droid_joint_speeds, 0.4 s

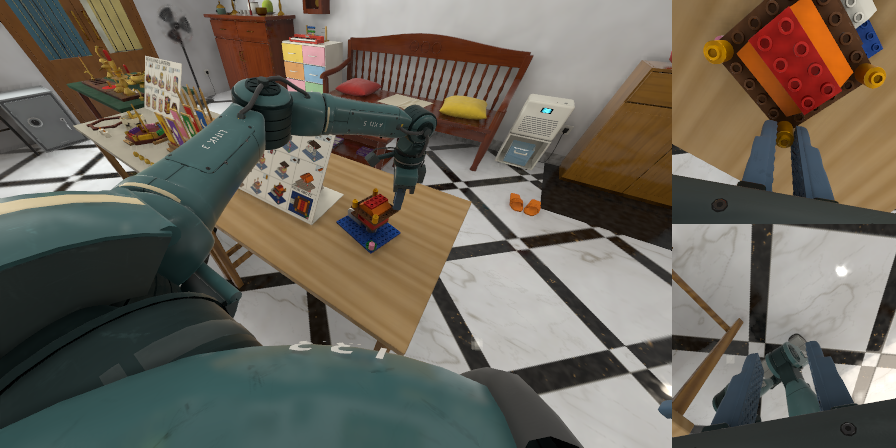R joints 102 75 -103 125 -89 87 -104, 358 -307 145, -1 0 -100, -45 -89 0, 39. L joints 96 27 -107 68 -79 79 -27, 577 179 121, 1 -1 -100, 92 40 0, 14. Torso joints 321. Base. Head 35 45. Camera 96 47 511, 58 40 -71, 57 -82 0

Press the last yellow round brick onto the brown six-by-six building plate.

[0.00, 0.00, 0.00, 0.00, 0.00, 0.00, 0.00, 0.65, -0.02, -0.01, -0.01, -0.02, -0.01, 0.00, -0.01, 1.00, 0.000, 0.000, 0.000, 0.000, 0.00, 0.00]
